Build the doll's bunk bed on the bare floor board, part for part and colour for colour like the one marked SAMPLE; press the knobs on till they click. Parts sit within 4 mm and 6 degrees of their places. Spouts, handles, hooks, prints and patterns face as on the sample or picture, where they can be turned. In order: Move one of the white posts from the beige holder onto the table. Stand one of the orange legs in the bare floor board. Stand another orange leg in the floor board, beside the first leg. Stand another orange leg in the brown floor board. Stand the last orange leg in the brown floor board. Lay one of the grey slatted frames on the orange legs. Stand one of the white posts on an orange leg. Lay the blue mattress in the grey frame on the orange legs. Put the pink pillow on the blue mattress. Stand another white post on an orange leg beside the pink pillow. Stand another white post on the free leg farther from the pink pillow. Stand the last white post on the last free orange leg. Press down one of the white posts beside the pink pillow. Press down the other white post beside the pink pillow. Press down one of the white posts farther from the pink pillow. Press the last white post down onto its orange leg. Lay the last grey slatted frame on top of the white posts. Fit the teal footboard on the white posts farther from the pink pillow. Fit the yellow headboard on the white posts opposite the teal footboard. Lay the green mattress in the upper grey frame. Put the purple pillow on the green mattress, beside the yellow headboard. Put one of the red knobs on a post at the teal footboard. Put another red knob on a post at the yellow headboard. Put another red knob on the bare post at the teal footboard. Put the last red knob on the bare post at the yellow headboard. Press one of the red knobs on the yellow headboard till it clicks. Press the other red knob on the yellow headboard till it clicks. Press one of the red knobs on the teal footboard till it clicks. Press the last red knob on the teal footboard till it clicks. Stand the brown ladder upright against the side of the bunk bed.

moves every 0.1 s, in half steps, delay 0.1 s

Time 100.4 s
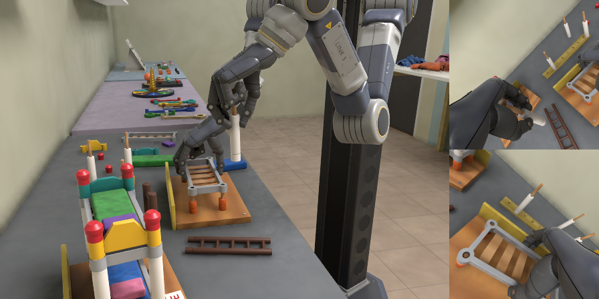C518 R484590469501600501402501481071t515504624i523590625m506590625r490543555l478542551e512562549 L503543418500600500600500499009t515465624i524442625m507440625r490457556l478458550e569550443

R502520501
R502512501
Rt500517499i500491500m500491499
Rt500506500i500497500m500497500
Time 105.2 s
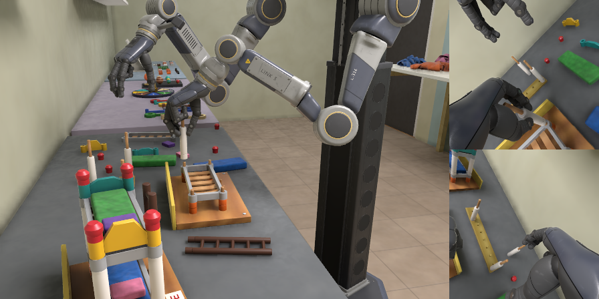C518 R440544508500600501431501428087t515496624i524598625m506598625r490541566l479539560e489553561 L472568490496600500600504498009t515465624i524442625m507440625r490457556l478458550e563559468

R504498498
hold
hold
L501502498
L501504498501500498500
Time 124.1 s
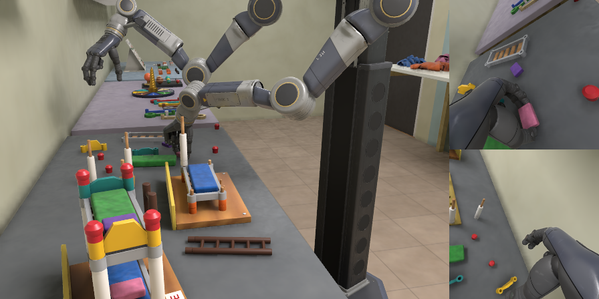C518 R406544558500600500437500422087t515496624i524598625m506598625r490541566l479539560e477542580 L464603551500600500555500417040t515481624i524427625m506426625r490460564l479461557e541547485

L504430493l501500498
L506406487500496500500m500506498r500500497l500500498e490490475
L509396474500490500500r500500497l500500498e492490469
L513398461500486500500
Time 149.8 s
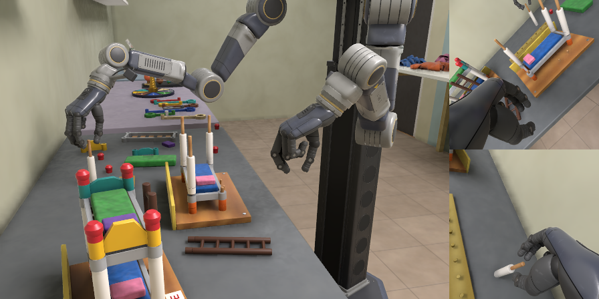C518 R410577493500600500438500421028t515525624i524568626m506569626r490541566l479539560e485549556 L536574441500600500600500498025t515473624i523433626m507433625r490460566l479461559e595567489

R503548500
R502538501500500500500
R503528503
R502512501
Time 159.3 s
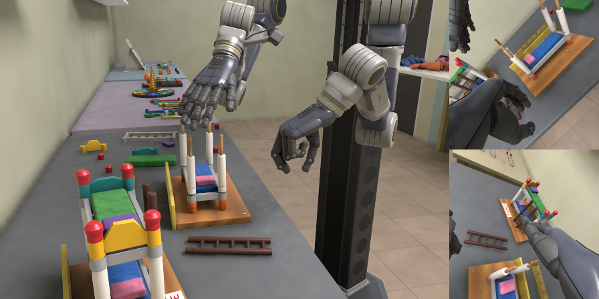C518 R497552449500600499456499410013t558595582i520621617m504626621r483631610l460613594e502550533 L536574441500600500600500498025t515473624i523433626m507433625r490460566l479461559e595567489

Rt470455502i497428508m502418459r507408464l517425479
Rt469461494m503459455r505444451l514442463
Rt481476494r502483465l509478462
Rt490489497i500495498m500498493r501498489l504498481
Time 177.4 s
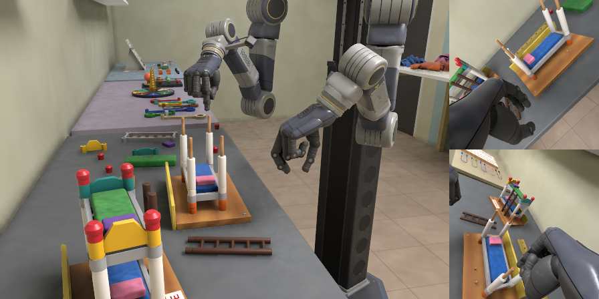C518 R488553494499597477457478412000t521545580i517548625m506543575r490540566l478539560e527567569 L536574441500600500600500498025t515473624i523433626m507433625r490460566l479461559e595567488

hold
hold
hold
R503506503502500501500
R503514503503502500500
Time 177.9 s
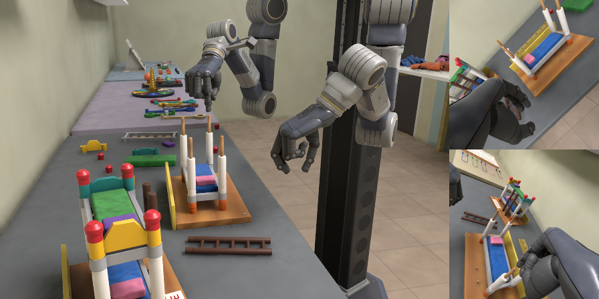C518 R488554494499597477457479412000t521545580i517548625m506543575r490540566l478539560e528567570 L536574441500600500600500498025t515473624i523433626m507433625r490460566l479461559e595567488

R503520503
R503522503
R502524501
R500528503
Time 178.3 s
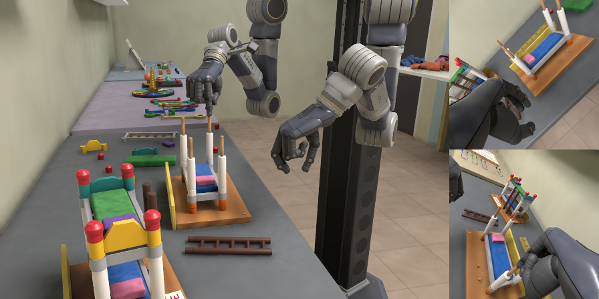C518 R489557494499597477457479412000t521544580i517547624m506543575r490540566l478539560e531567571 L536574441500600500600500498025t515473624i523433626m507433625r490460566l479461559e595567488

hold
Ri499503501
R499512502i499504501
R500500500
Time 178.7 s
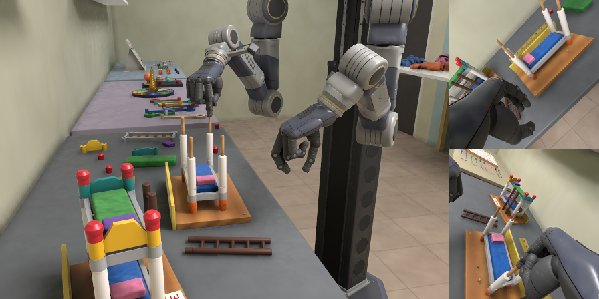C518 R488557494498597477457479412000t521544580i517547624m506543575r490540566l478539560e532567572 L536574441500600500600500498025t515473624i523433626m507433625r490460566l479461559e595567488

R500490500
R502482501i499504501
R503482503
Ri500502501
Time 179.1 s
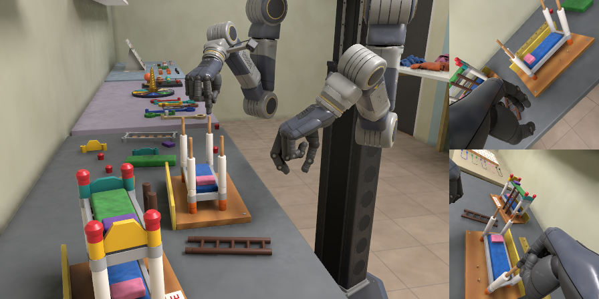C518 R488554494499598478457480412000t521544580i517547624m506543575r490540566l478539560e529567570 L536574441500600500600500498025t515473624i523433626m507433625r490460566l479461559e595567488

hold
hold
Ri499500500
Ri500499500
R500496500
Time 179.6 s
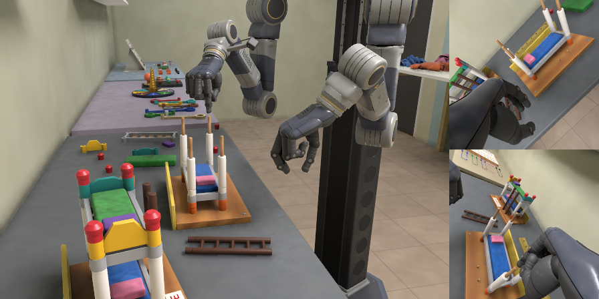C518 R488554494499598478457480412000t521544580i517548625m506543575r490540566l478539560e528567570 L536574441500600500600500498025t515473624i523433626m507433625r490460566l479461559e595567488

R500492500
R502492501
hold
R502498501
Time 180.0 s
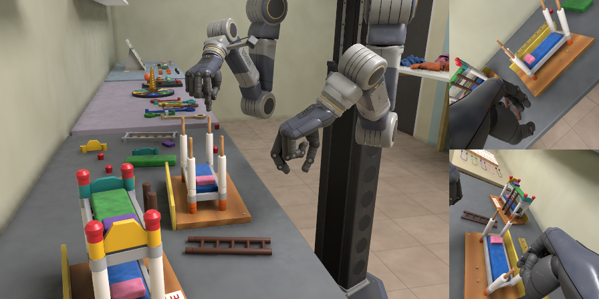C518 R488553494499598478457480412000t521544580i517548624m506543575r490540566l478539560e527567569 L536574441500600500600500498025t515473624i523433626m507433625r490460566l479461559e595567488

R502498501
hold
Rt500500502i499503501
Rt499498518i499518504m500501511
Rt497481538i500538504m499511532
Rt495458541i505549500m499539547l501500500
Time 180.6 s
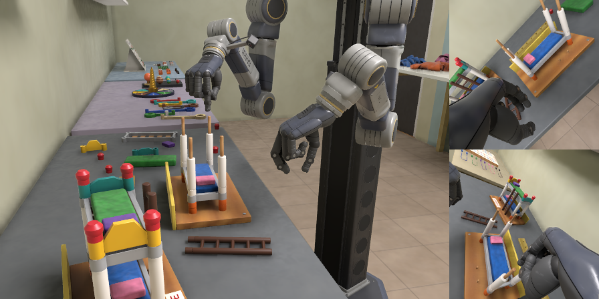C518 R488553494499598478457480412000t520542598i516563628m506544587r490540566l478539560e527567569 L536574441500600500600500498025t515473624i523433626m507433625r490460566l479461559e595567488

Rt495447526i505541497m500559539
Rt497460508i506526495m501547519
Ri504511497m501529503
Rt500493498m501512499
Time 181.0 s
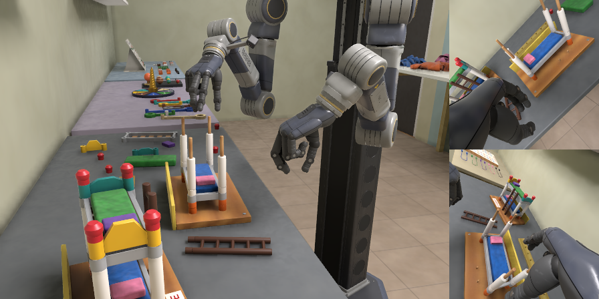C518 R488553494499598478457480412095t515491624i523604625m506600626r490540566l478539560e527567569 L536574441500600500600500498025t515473624i523433626m507433625r490460566l479461559e595567488

hold
hold
hold
hold
R500488506
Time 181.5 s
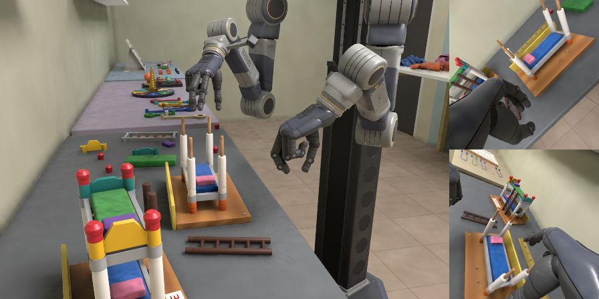C518 R488553494499598478457480412096t515488623i524606624m506607625r490540566l478539560e527567569 L536574441500600500600500498025t515473624i523433626m507433625r490460566l479461559e595567488

R495480515502498501500t500506501i500496501m500495500
R484492531502496501500i500495501
R474510549503494500500t500505501i500495501m500495500
R465522568503492500500t500504501m500499500
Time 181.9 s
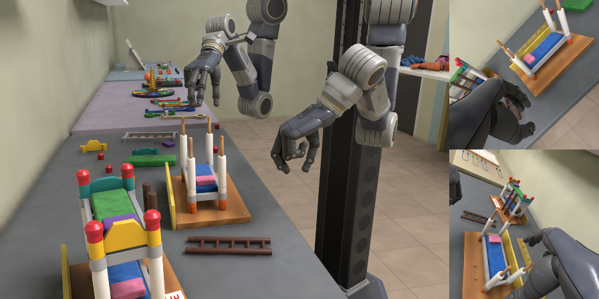C518 R486551498499598479458480411093t515493624i524601625m506602625r490540566l478539560e526567569 L536574441500600500600500498025t515473624i523433626m507433625r490460566l479461559e595567488

R458530582504490501500t500501500i500498500m500497500
R454534587506490500500
R452534588506490500500
R452534588506490500500
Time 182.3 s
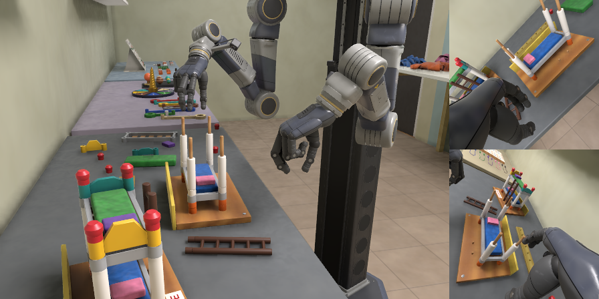C518 R476558516500598482465483408089t515495624i524599625m506599625r490540566l478539560e530567570 L536574441500600500600500498025t515473624i523433626m507433625r490460566l479461559e595567488

R454534587507490501500
R454534587507490501500
R454534587507490501500
R454534587504490501500
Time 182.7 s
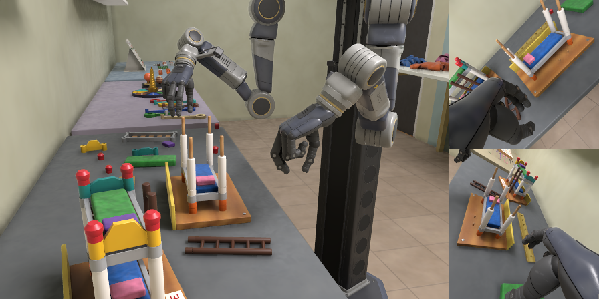C518 R467565533501599486471487405089t515495624i524599625m506599625r490540566l478539560e527567570 L536574441500600500600500498025t515473624i523433626m507433625r490460566l479461559e595567488

R454534587504490501500e458494514
R454532587507490501500
R454532587507490501500
R452534586506490502500e456488536
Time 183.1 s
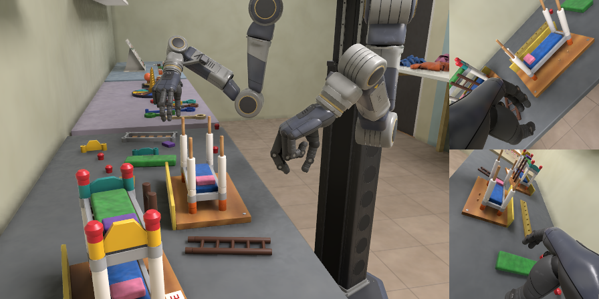C518 R457572552502599489478490403089t515495624i524599625m506599625r490540566l478539560e519566572 L536574441500600500600500498025t515473624i523433626m507433625r490460566l479461559e595567488

R454534587506490502500e459486547
R455532588506490502500e458482546
R455532585506490502500
R454534584506490502500
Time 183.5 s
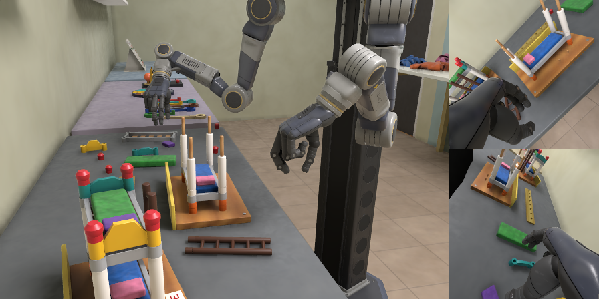C518 R445581573502600493487493401089t515495624i524599625m506599625r490540566l478539560e507562583 L536574441500600500600500498025t515473624i523433626m507433625r490460566l479461559e595567488

R454534587506490502500
R454532587506490502500
R456530584507490504500
R463528574506490502500
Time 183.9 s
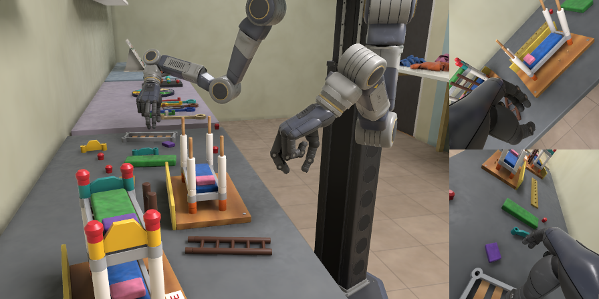C518 R434588592501600497495497400089t515495624i524599625m506599625r490540566l478539560e496554592 L535574441500600500600500498025t515473624i523433626m507433625r490460566l479461559e595567488

R471524557504492501500
R484522534503496503500
R494520516
R499512504502500501500
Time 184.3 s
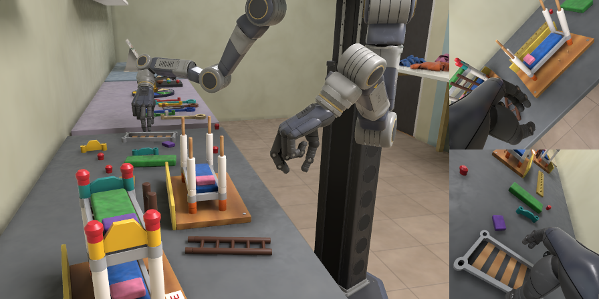C518 R428594603500600499500499400089t515495624i524599625m506599625r490540566l478539560e491549597 L535574441500600500600500498025t515473624i523433626m507433625r490460566l479461559e595567488

hold
hold
hold
hold
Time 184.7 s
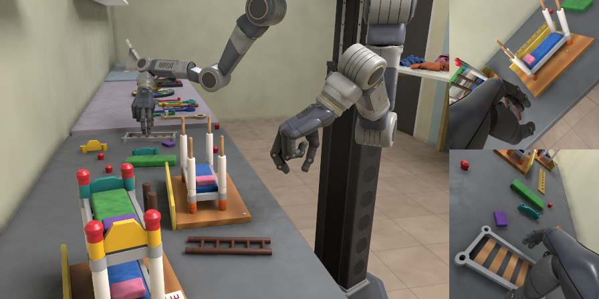C518 R428595603500600500500500400089t515495624i524599625m506599625r490540566l478539560e491549597 L535574441500600500600500498025t515473624i523433626m507433625r490460566l479461559e595567488

hold
R503498497
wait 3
R505508497
R508518497
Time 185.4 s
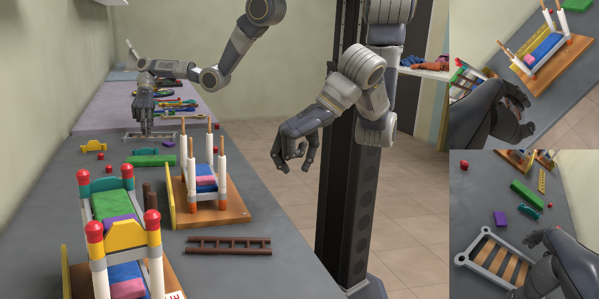C518 R428595603500600500500500400089t515495624i524599625m506599625r490540566l478539560e492549597 L535574441500600500600500498025t515473624i523433626m507433625r490460566l479461559e595567488

R507524498
R503526500
R501524498
R501518498
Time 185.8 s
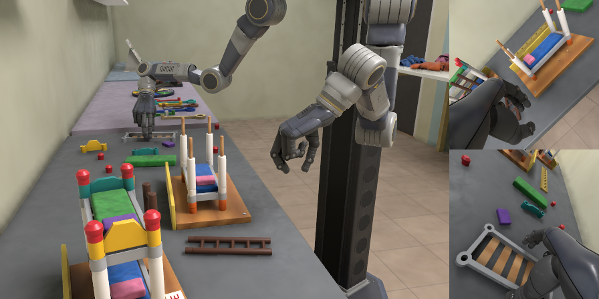C518 R429601603500600500500500400089t515495624i524599625m506599625r490540566l478539560e492550597 L536574441500600500600500498025t515473624i523433626m507433625r490460566l479461559e595567488

R503508500
hold
R503498500
Rt500506500i500496500m500495500
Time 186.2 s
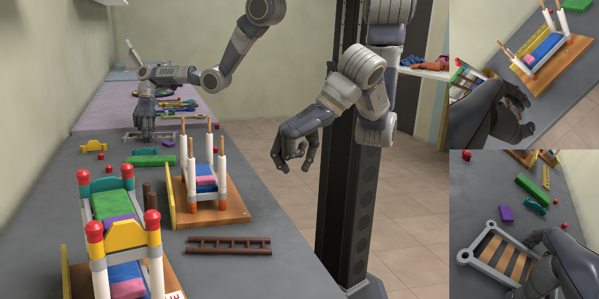C518 R429603603500600500500500400089t515495624i524599625m506599625r490540566l478539560e492550596 L536574441500600500600500498025t515473624i523433626m507433625r490460566l479461559e595567488

Rt500507500i500495500
Rt500507500i500495500m500495500
Rt500507500i500495500m500495500
Rt499507500i500495500m500495500
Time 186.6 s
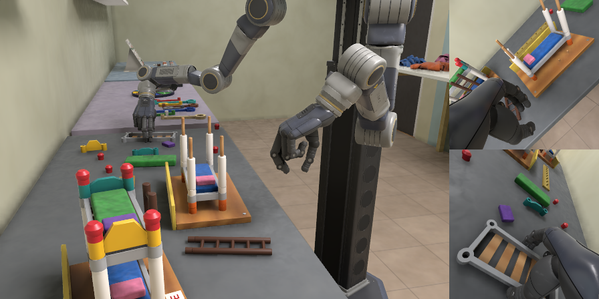C518 R429603603500600500500500400075t515503624i524593625m506593625r490540566l478539560e492550596 L535574441500600500600500498025t515473624i523433626m507433625r490460566l479461559e595567488

Rt500507500i500495500m500495500
Ri500499500m500498500
Rt501514501i500495501m500495500r500500498l501501498
Rt501521500i499491501m500491500r500500497
Rt501522499i499489501m500489499l501500497
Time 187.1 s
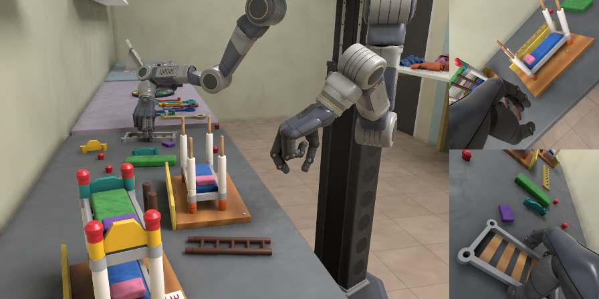C518 R429603603500600500500500400072t515505624i524592626m506592625r490540565l479539559e492550596 L535574441500600500600500498025t515473624i523433626m507433625r490460566l479461559e595567488

R503496500r500500497l501500497
R503480500r500500497
R503460500500502500500l500500498
R504432495r500500497l500500498
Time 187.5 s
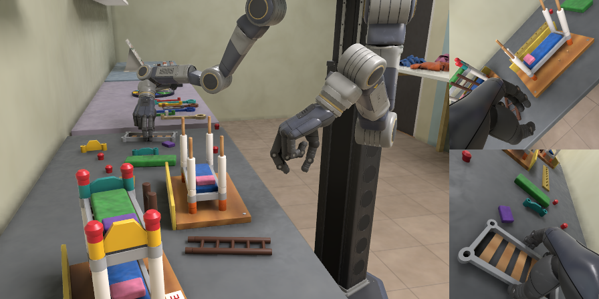C518 R429602603500600500500500400071t515506625i524592626m506592625r490540562l479539556e492550596 L535574441500600500600500498025t515473624i523433626m507433625r490460566l479461559e595567488

R506410490500502500500
R510400479500506500500r500501497l500501498
R513398469500510500500e512500516
R520402456500514500500e528500538
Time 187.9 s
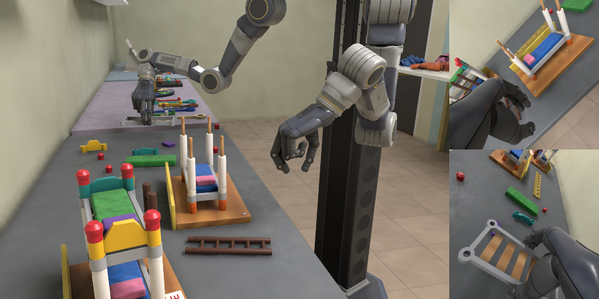C518 R430581599499600500496500400071t515506625i524592626m506592625r490540559l479540553e493550597 L535574441500600500600500498025t515473624i523433626m507433625r490460566l479461559e595567488

R527412444498516499500r500501498l500501498e531502535
R533424431498520499500e526510512
R535436419498524499500e525516498
R538450411498526499500r499501499l500501499e531518498
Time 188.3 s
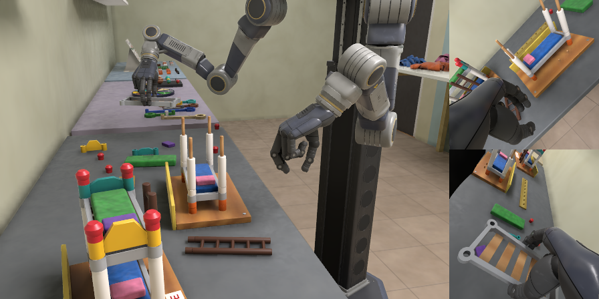C518 R436563587500600501483501402071t515506625i524592626m506592625r490541556l478541551e500552601 L536574441500600500600500498025t515473624i523433626m507433625r490460566l479461559e595567488

R542462406498528499500e534516503
R543472405497528500500e536514505
R543480402497530500500e529516494
R544486400500530500500e521520476
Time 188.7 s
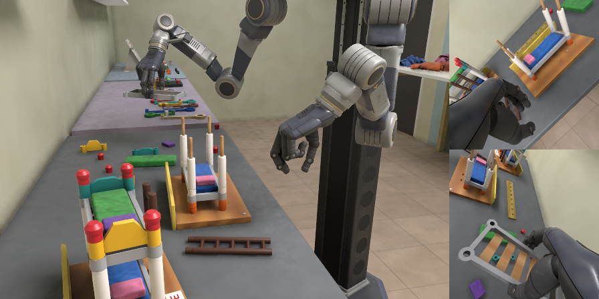C518 R444556566500600500463500407071t515506625i524592626m506592625r490542556l478542551e507556601 L536574441500600500600500498025t515473624i523433626m507433625r490460566l479461559e595567488

R544488398500530500500
R542488399498530499500
R543488402497530500500
R543490402497530500500
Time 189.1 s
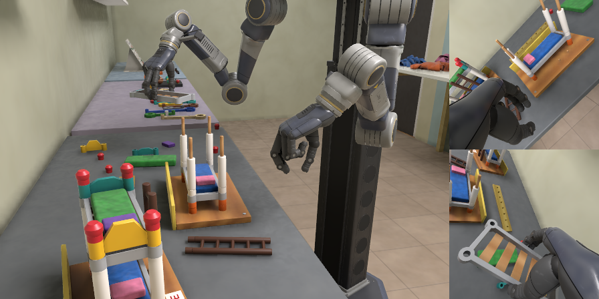C518 R453553544500600500443500418071t515506625i524592626m506592625r490542556l478542551e508560592 L536574441500600500600500498025t515473624i523433626m507433625r490460566l479461559e595567488

R544490400497530500500
R544488400500530500500e457490468
R544488400500530500500e439482463
R541488401500530500500
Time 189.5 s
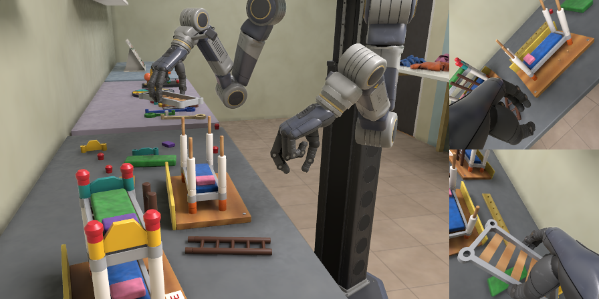C518 R461552525500600500428500431071t515506625i524592626m506592625r490542556l478542551e503559586 L536574441500600500600500498025t515473624i523433626m507433625r490460566l479461559e595567488

R543490402498530499500
R544488400497530500500
R544488400497528500500e441458404
R540488411498524499500e417424425
